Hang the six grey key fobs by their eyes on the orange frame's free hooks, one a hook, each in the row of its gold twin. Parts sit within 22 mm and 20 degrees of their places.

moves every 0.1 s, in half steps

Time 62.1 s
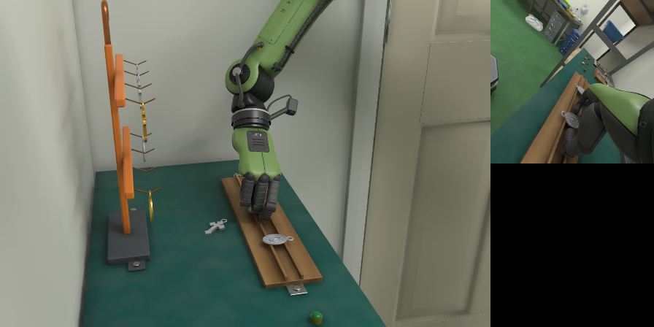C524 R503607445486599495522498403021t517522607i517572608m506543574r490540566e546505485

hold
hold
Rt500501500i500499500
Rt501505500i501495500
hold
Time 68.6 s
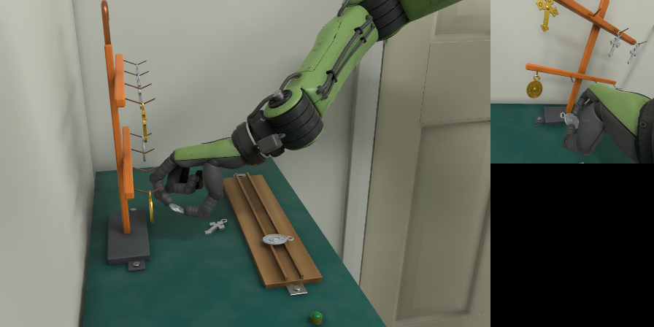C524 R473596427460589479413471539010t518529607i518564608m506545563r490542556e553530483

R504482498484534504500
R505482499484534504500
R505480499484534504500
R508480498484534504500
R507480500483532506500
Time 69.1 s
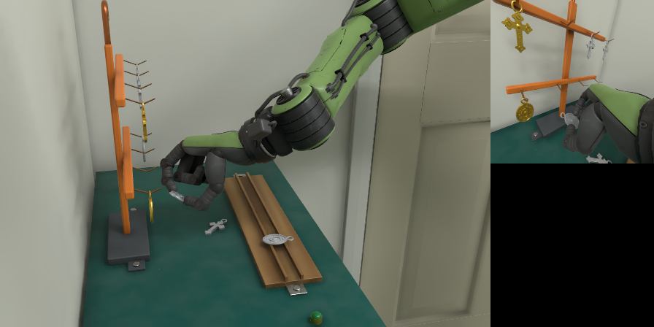C524 R474591426450584479431477569010t518529607i518564608m506545563r490542556e554535479

R507480500483532506500
R507482500481532505500
R507482500480532507500
R506480501481532508500
R506480501481532508500
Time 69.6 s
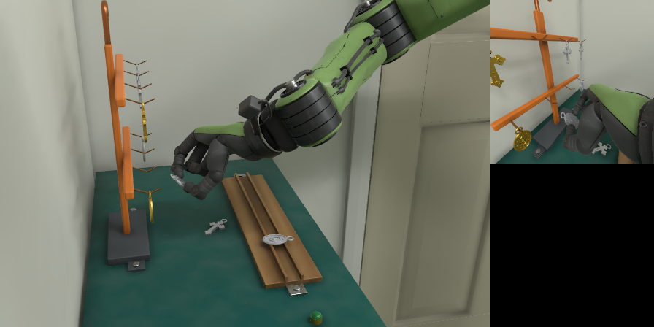C524 R475585426439577481456487589010t518529607i518564608m506545563r490542556e554538474

R506482501480532509500
R504482500480532509500
R502484501481528508500
R498490499485524505500t500503497i500496499r500501500
R486498496489516503500
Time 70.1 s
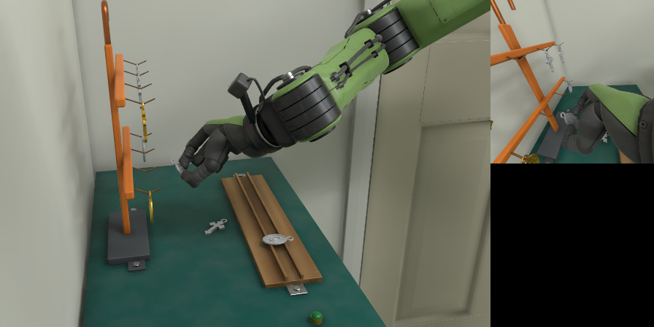C524 R475582426430570486481501598010t518529606i518564608m506545563r490543556e554541469

R475504495493508500500
R481504496496502500500
hold
hold
R502500501
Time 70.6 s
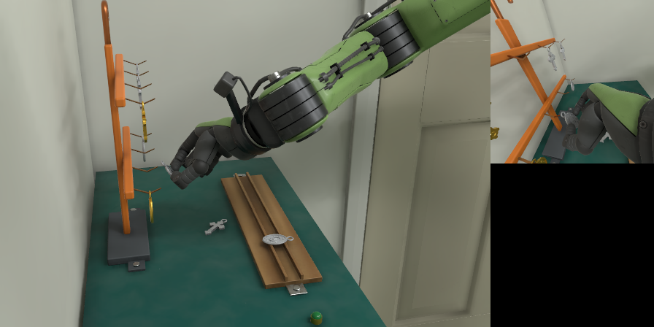C524 R472582426430570485483504598010t518529606i517565608m506545563r490543556e554542466

hold
hold
hold
hold
R495502497
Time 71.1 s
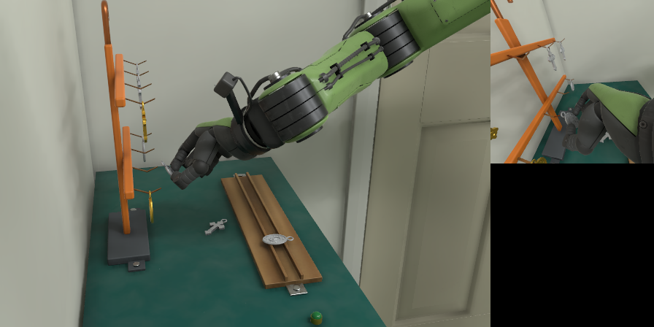C524 R472582426430570485482504598010t518529606i517565608m506545563r490543556e554542466

R490504497499500497500
R488506497
R487508499498498499500
R488506500
R489506498498498499500
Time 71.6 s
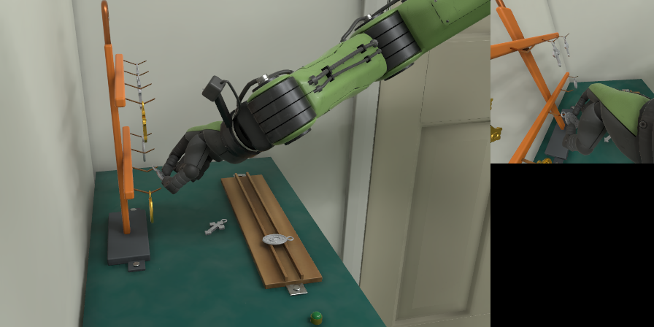C524 R469584425432571483482506598010t518529606i517565608m506545563r490543556e554542464

R489504498
R490504497498500499500
hold
hold
R500500500
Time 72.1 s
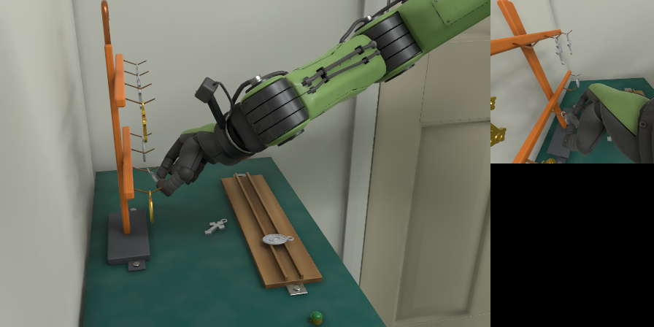C524 R467585425432571482481507598010t518529606i517565608m506545563r490543556e553542462

hold
hold
hold
Rt499502499i501494498
hold
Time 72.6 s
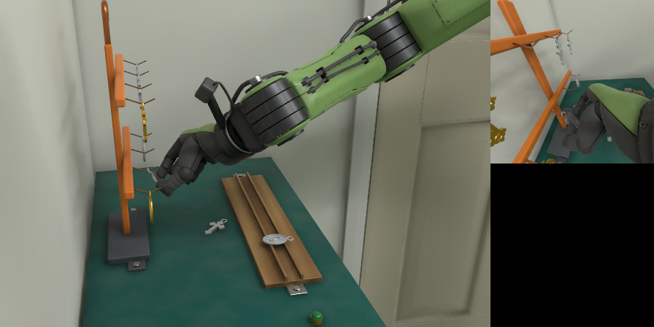C524 R467585425432571482481507598010t518529606i517564608m506545563r490543556e553542462

hold
hold
Rt500501499i501497499
Rt500501500i500499500
Rt500499500i500501500
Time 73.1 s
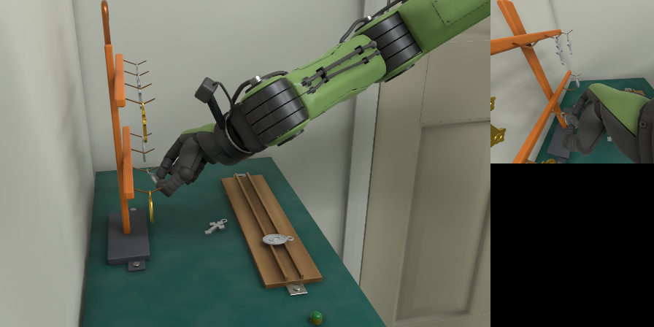C524 R467585425432571482481507598011t518529607i518564609m506545563r490543556e553542462

Rt500497500i500503500
Rt500495501i500504500
Rt499493501i499507500m500499502r500499502
Rt499496499i499506499m500499506r500499505
Rt499498499r500499505
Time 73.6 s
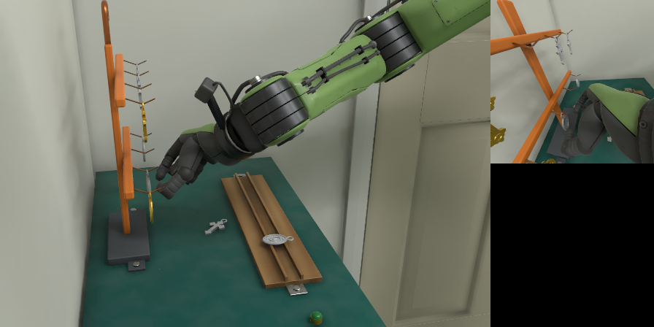C524 R467585425432571482481507598021t517522607i517572608m506543567r490542559e553542462

Ri500501499m500500506r500499505
Rm500500506r500499505
Rr500499504
Rr500499503
hold
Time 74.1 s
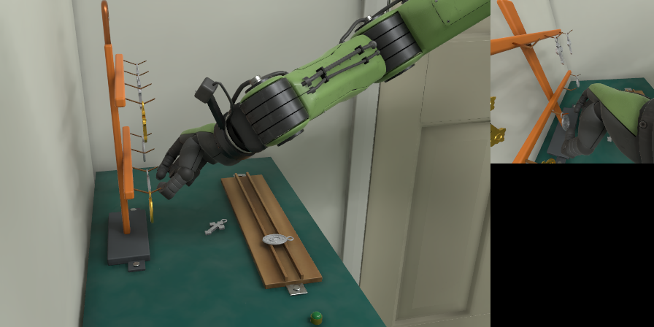C524 R467585425432571482481507598021t516522607i517572607m506543574r490540565e553542462

hold
hold
R520498505503500502500
R537498508508498502500
R532502510513488498500
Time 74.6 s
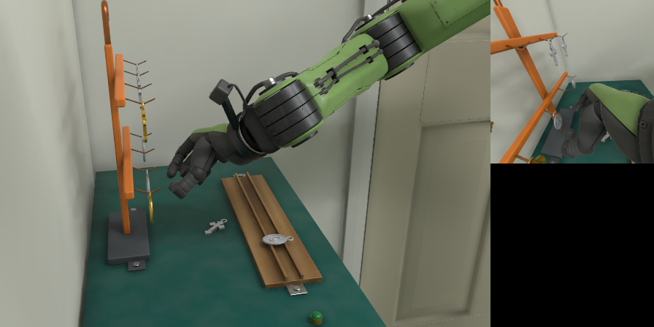C524 R472585426432572484480503598021t516522607i517572607m506543574r490540566e554542465

R515508506517480494500
R505514503520476491500
R502516501520472491500
R501516503522470490500
R501516505522470490500
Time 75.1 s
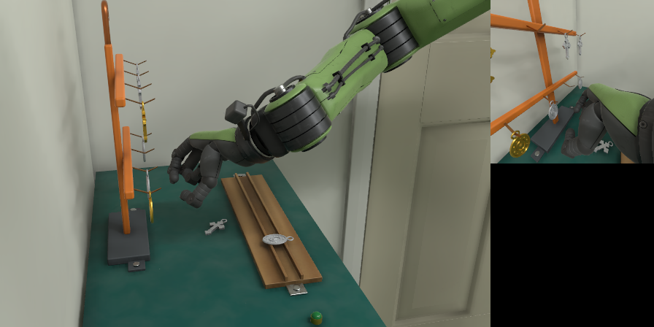C524 R473589427443580483456487589021t516522607i517572607m506543574r490540566e555541471

R501516505521470492500
R500516504521470492500
R500516504521472492500
R501516505523472493500
R501516505523470493500
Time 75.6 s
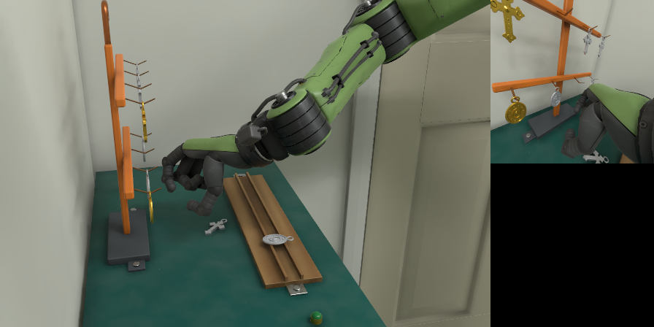C524 R474594429453587486432475569021t516522607i517572607m506543574r490540566e555538476

R500514507522470494500
R499514509522470494500
R499514509522470494500
R501514510521470496500
R503514511521468496500
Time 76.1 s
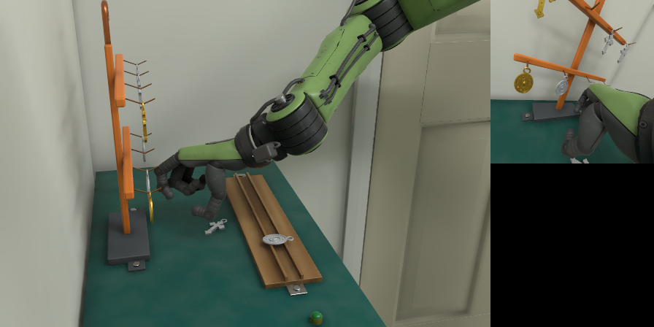C524 R474598431461592492415468541021t516522607i517572607m506543574r490540566e555534481

R503512511521468496500
R503512511521470496500
R504510509521470496500
R506508506521468496500
R505506503519468495500
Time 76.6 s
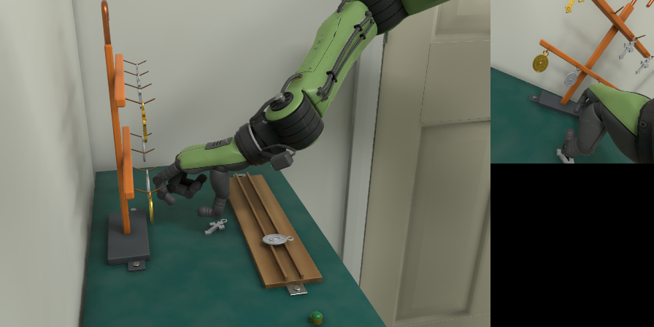C524 R475600434466594499407466511021t516522607i517572607m506543574r490540566e553528485

R506506501518468497500
R507504500520470498500
R508504498520470498500
R508506495520468498500
R508506495518470497500
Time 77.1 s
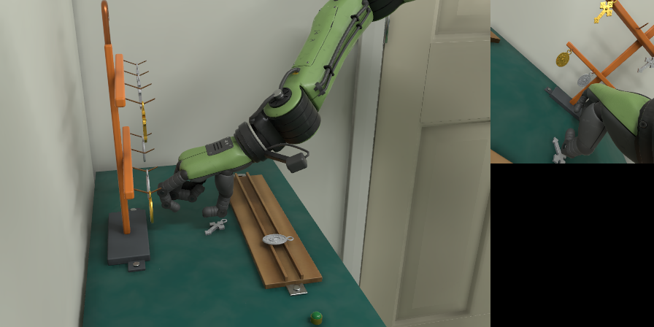C524 R477602434468594507408470474021t516522607i517572607m506543574r490540566e552522487

R505502499510482499500
R503500499504494500500
hold
R500500500500500500500
hold
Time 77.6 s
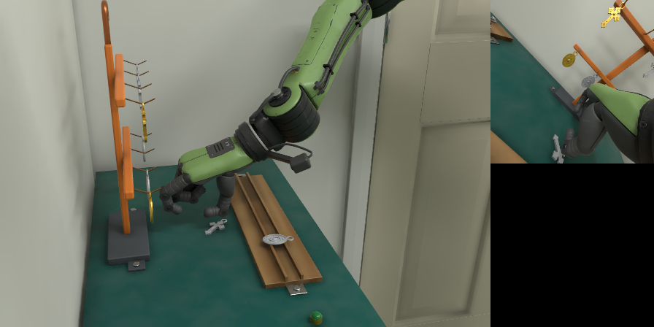C524 R477602434467594509410472468021t516522607i517572607m506543574r490540566e551521487

hold
hold
hold
R505502496507486500500
R509502493515472498500
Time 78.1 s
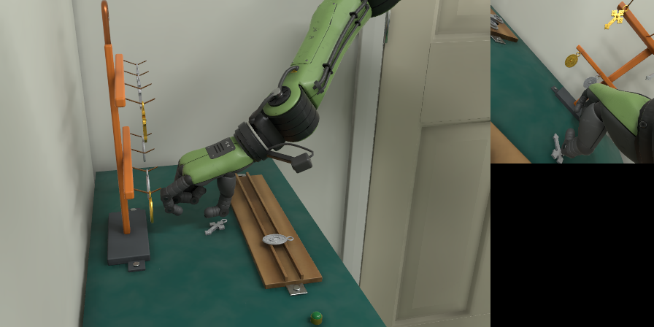C524 R478602433467594510412473461021t516522607i517572607m506543574r490540566e551520487

R509504493517466499500
R509504493517466499500
R510504492517468499500
R511504493516466500500
R512502491514466499500
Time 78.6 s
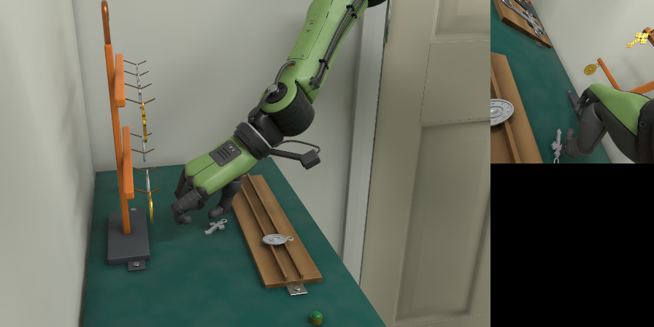C524 R480603432464592514429483432021t516522607i517572607m506543574r490540566e550516487

R511502490514466499500
R512504491514464499500
R512502491513464498500
R515502490510464499500
R518502490510464499500
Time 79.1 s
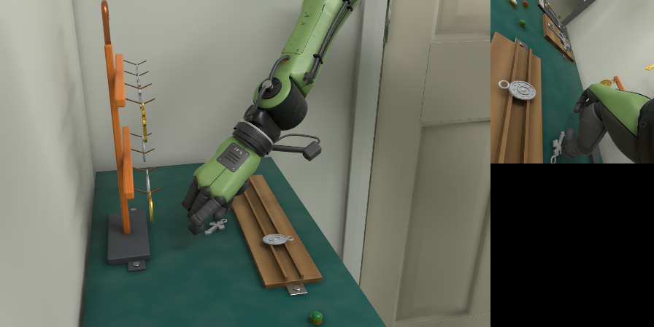C524 R484604429460591512456492411021t516522607i517572607m506543574r490540566e548512486

R518500490508464498500
R521498489507464497500
R523498488506464494500
R525498489504462493500
R528496489501464491500
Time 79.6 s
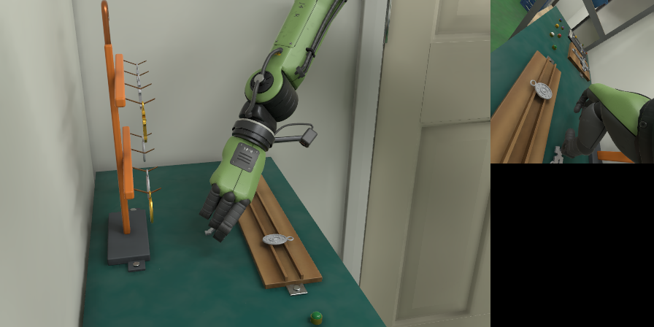C524 R489604426460592504485498401021t516522607i517572607m506543574r490540566e546507484

R531492488499464490500
R535488488497466486500
R538486490497466482500
R542486492496468479500
R544482493497470477500
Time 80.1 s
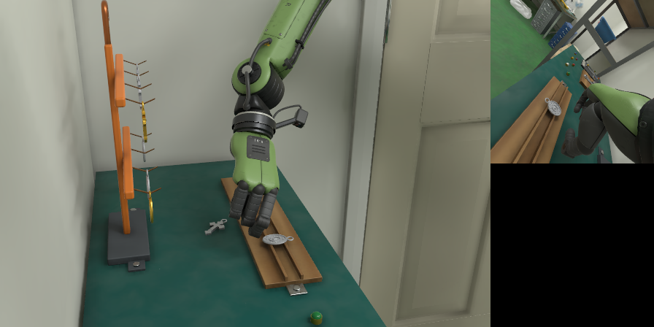C524 R500601423476597490519494402021t516522607i517572607m506543574r490540566e543502481

R544480493497474477500
R541482494498478480500
R532498498501488491500
R519512500503498502500
R510512499
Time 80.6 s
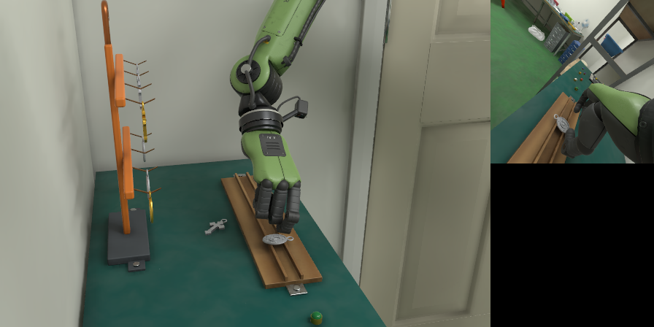C524 R509600421487598488531492405021t516522607i517572607m506543574r490540566e541500478

hold
hold
hold
hold
hold
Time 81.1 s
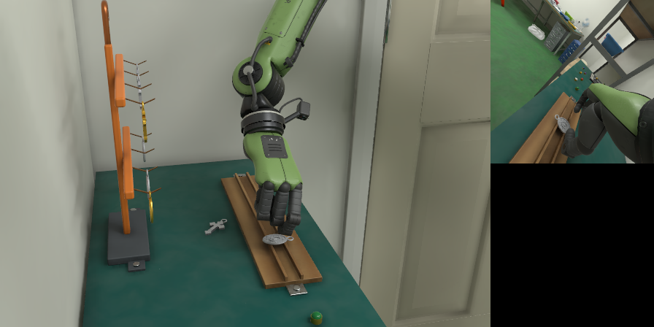C524 R509600421487598488531492405021t516522607i517572607m506543574r490540566e542500478

hold
R500508500500504504500
R502514501502506508500
R502518501503508511500
R502518501503508511500
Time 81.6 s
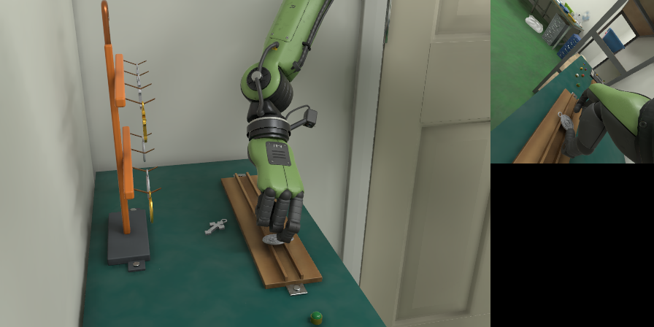C524 R509603422480597490527495404021t516522607i517572607m506543574r490540566e542501479

R502516501503508511500
R502512501501506510500
R501510498499506509500
R500508500499506509500
R500508500
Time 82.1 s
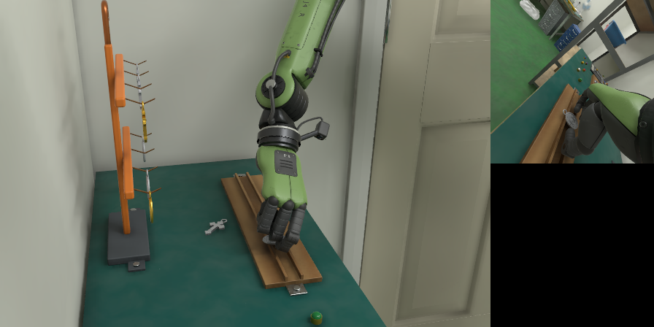C524 R508606422472596492521498402021t516522607i517572607m506543574r490540566e544504483

R501506498500502504500
hold
hold
hold
hold
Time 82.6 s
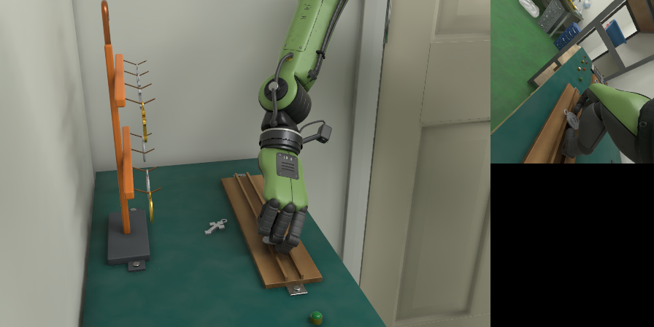C524 R508607422470595492521498402021t516522607i517572607m506543574r490540566e545505483

Rt501505500i500495500
hold
hold
Ri500495500
Rt500501500i501495500
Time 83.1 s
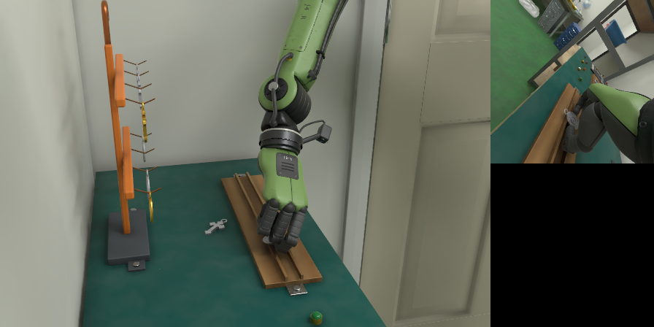C524 R508607422470595492521498402013t517527607i517566608m506543574r490540566e545505483

Rt500502500
Rt500499500i500499500
Rt500501499i500498499m500500499r500500499
Rt500503498i500497498m500500497r500500497
hold
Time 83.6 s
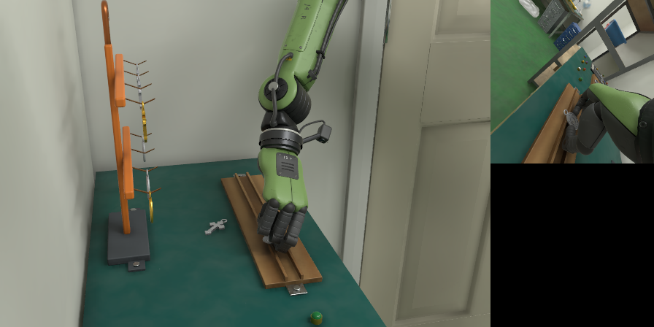C524 R508607422470595492521498402011t517527606i518564607m506543572r490540564e545505483

Rt501505499i501495499m500500497r500500497
Ri501495499m500500497r500500497
R502496501501498498500m500500497
R500494500500498496500m500500497r500500497
R500488500501494491500t500504498m500500497r500501497
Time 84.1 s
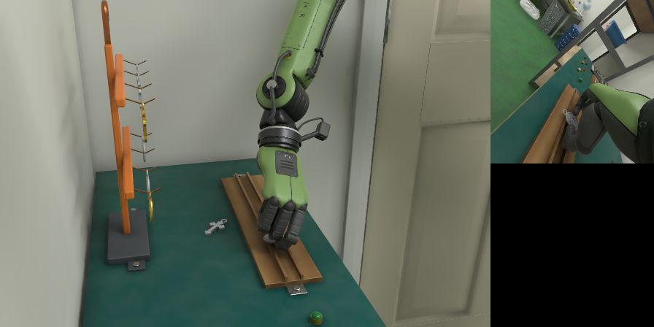C524 R509606422473596492522498402010t518528607i518564608m506543567r490540560e544504483

R498478499499490486500
R498472499498488480500m500500497r500501498
R497470501496488479500
R499474502497492486500i501494497m500501498r500501498
R500486500499496495500
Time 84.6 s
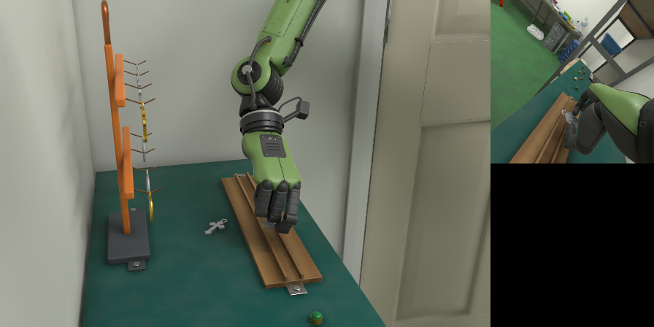C524 R508600422488598488530492405010t518529606i518564608m506544564r490542557e542500478

hold
hold
hold
hold
hold
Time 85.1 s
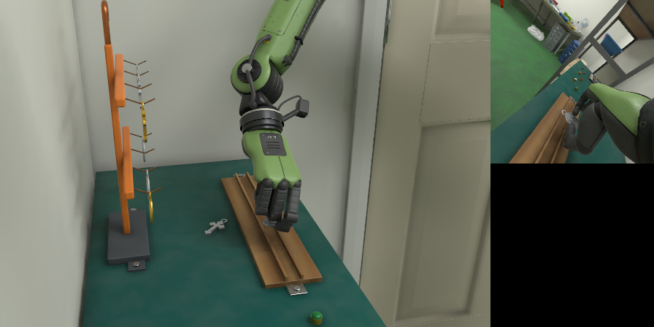C524 R509599422488598488530492405010t518529606i518564608m506544564r490542556e542499478

hold
R494492499499502495500
R489486498499506490500
R482490499500516493500
R476500497501526498500
